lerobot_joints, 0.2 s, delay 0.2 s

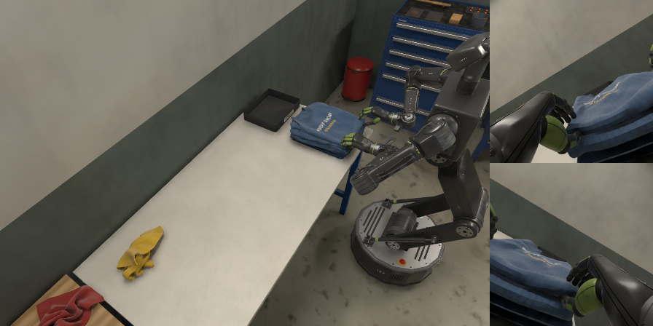R joints 57 40 -118 131 -43 -98 114, 400 -95 97, 70 15 -70, 71 -5 70, 26, tips 15 26 124, 21 67 125, 4 67 125, -13 67 122, -28 69 110. L joints 46 44 -107 131 -48 -94 109, 400 110 97, 71 -12 -69, -70 -8 -71, 25, tips 15 -27 124, 21 -67 125, 4 -66 126, -13 -67 121, -28 -70 109. Torso joints 438. Base. Camera 64 1390 1294, 42 -54 -73, -82 -57 -6
{"right_j1.pos": 57.2, "right_j2.pos": 39.5, "right_j3.pos": -117.9, "right_j4.pos": 130.9, "right_j5.pos": -43.1, "right_j6.pos": -97.7, "right_j7.pos": 114.2, "right_grip.pos": 27, "right_thumb_x.pos": 14.6, "right_thumb_y.pos": 26.2, "right_thumb_z.pos": 124.2, "right_index_x.pos": 20.9, "right_index_y.pos": 67.2, "right_index_z.pos": 125.2, "right_middle_x.pos": 3.7, "right_middle_y.pos": 66.9, "right_middle_z.pos": 125.0, "right_ring_x.pos": -12.8, "right_ring_y.pos": 67.0, "right_ring_z.pos": 121.9, "right_little_x.pos": -28.0, "right_little_y.pos": 69.5, "right_little_z.pos": 109.6, "left_j1.pos": 46.4, "left_j2.pos": 43.6, "left_j3.pos": -106.7, "left_j4.pos": 131.2, "left_j5.pos": -47.6, "left_j6.pos": -93.9, "left_j7.pos": 108.5, "left_grip.pos": 26, "left_thumb_x.pos": 14.9, "left_thumb_y.pos": -26.6, "left_thumb_z.pos": 124.2, "left_index_x.pos": 21.1, "left_index_y.pos": -66.6, "left_index_z.pos": 125.5, "left_middle_x.pos": 3.8, "left_middle_y.pos": -66.4, "left_middle_z.pos": 125.6, "left_ring_x.pos": -12.6, "left_ring_y.pos": -67.2, "left_ring_z.pos": 121.4, "left_little_x.pos": -27.9, "left_little_y.pos": -69.5, "left_little_z.pos": 109.4, "t1.pos": 437.8, "forward.pos": 0.0, "left.pos": 0.0, "turn_left.pos": 0.0}

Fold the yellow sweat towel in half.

{"right_j1.pos": 57.2, "right_j2.pos": 39.5, "right_j3.pos": -117.9, "right_j4.pos": 131.1, "right_j5.pos": -43.1, "right_j6.pos": -97.8, "right_j7.pos": 114.1, "right_grip.pos": 27, "right_thumb_x.pos": 14.6, "right_thumb_y.pos": 26.4, "right_thumb_z.pos": 124.1, "right_index_x.pos": 20.9, "right_index_y.pos": 66.8, "right_index_z.pos": 125.1, "right_middle_x.pos": 3.7, "right_middle_y.pos": 66.4, "right_middle_z.pos": 124.9, "right_ring_x.pos": -12.8, "right_ring_y.pos": 67.2, "right_ring_z.pos": 121.9, "right_little_x.pos": -27.2, "right_little_y.pos": 68.7, "right_little_z.pos": 109.6, "left_j1.pos": 46.3, "left_j2.pos": 43.4, "left_j3.pos": -106.7, "left_j4.pos": 131.4, "left_j5.pos": -47.5, "left_j6.pos": -94.1, "left_j7.pos": 108.3, "left_grip.pos": 26, "left_thumb_x.pos": 14.9, "left_thumb_y.pos": -26.8, "left_thumb_z.pos": 124.0, "left_index_x.pos": 21.1, "left_index_y.pos": -66.8, "left_index_z.pos": 125.5, "left_middle_x.pos": 3.8, "left_middle_y.pos": -66.6, "left_middle_z.pos": 125.6, "left_ring_x.pos": -12.6, "left_ring_y.pos": -67.3, "left_ring_z.pos": 121.4, "left_little_x.pos": -27.8, "left_little_y.pos": -69.1, "left_little_z.pos": 109.4, "t1.pos": 437.7, "forward.pos": -73.1, "left.pos": 0.0, "turn_left.pos": 0.0}
